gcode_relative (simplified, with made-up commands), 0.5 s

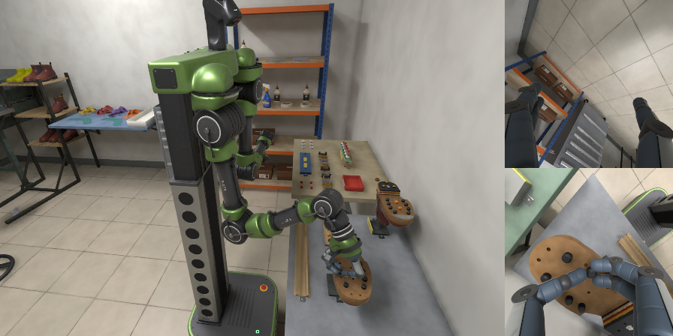R 457 -362 1022, 0 0 -100, -79 61 -1, 5, tips 0 -11 129, 12 11 130, -12 11 130. L 83 564 885, -2 48 -88, -70 -63 -33, 126, tips 0 75 145, 12 -74 147, -12 -74 147. Base. Camera 306 -954 1703, -16 86 -48, 99 16 -3

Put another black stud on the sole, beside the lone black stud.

T1 G91 G1 X2.7 Y-2.9 Z-6.9 A0.0 B0.0 C0.0 S1.5
